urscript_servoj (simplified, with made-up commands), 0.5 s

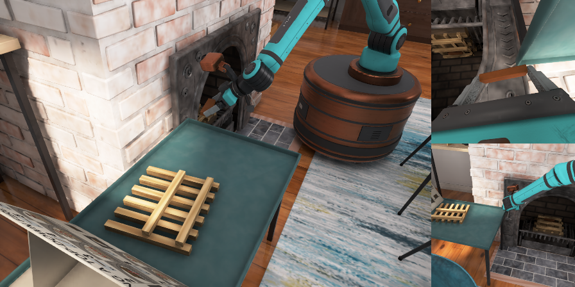R joints 101 47 87 -71 41 108, -268 -933 517, -68 -26 -68, 41 -91 -6, 99. Base. Camera 389 -1700 1100, -51 62 -60, 76 65 3
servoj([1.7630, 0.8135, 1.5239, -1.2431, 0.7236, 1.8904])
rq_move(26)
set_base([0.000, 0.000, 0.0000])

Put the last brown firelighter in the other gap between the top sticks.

servoj([1.7872, 0.8059, 1.6423, -1.4153, 0.7609, 2.0845])
rq_move(49)
set_base([0.000, 0.000, -0.0004])
